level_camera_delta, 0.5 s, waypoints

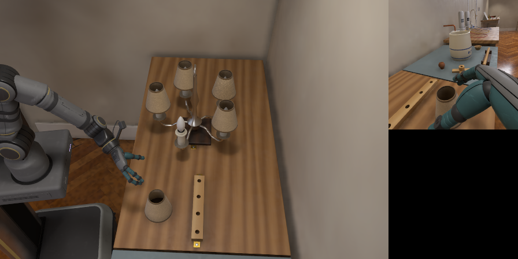R -179 991 674, 77 63 3, 4 0 -100, 81, tips 13 -10 103, 18 88 105, 3 89 105. Base. Camera 1165, 0 76 65, 100 -1 0

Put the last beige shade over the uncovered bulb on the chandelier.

R505545436500508504500t500500500i500501500m500500500 B500500500
